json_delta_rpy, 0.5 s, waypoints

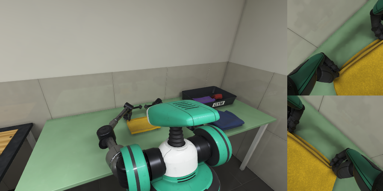R 720 -137 17, -1 1 -100, 100 7 -1, 0, tips 15 46 122, 27 54 125, 5 56 126, -13 50 122, -28 52 110. L 728 66 19, -1 1 -100, -100 8 1, 0, tips 14 -39 125, 22 -51 126, 2 -49 126, -13 -47 122, -28 -49 109. Base. Camera -271 288 774, 84 -30 -45, -34 -94 1

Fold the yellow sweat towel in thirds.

{"right": {"position": {"x": -0.2, "y": -0.9, "z": 3.5}, "rotation": {"roll": -0.1, "pitch": 0.2, "yaw": -0.2}, "thumb": {"thumb_x": 4.0, "thumb_y": 27.0, "thumb_z": -15.0}, "index": {"index_x": -7.2, "index_y": -17.7, "index_z": -8.1}, "middle": {"middle_x": 0.3, "middle_y": -11.3, "middle_z": -5.5}, "ring": {"ring_x": 0.0, "ring_y": -0.1, "ring_z": 0.0}, "little": {"little_x": 0.0, "little_y": -0.5, "little_z": 0.0}}, "left": {"position": {"x": 0.2, "y": 2.2, "z": 3.6}, "rotation": {"roll": 0.0, "pitch": 0.5, "yaw": 0.1}, "thumb": {"thumb_x": 6.0, "thumb_y": -39.0, "thumb_z": -20.5}, "index": {"index_x": -2.7, "index_y": 21.9, "index_z": -10.4}, "middle": {"middle_x": 3.6, "middle_y": 11.8, "middle_z": -6.4}, "ring": {"ring_x": 0.0, "ring_y": 0.1, "ring_z": 0.0}, "little": {"little_x": 0.1, "little_y": 0.0, "little_z": 0.0}}, "base": {"forward": 0.0, "left": -0.3, "turn_left": 0.0}}
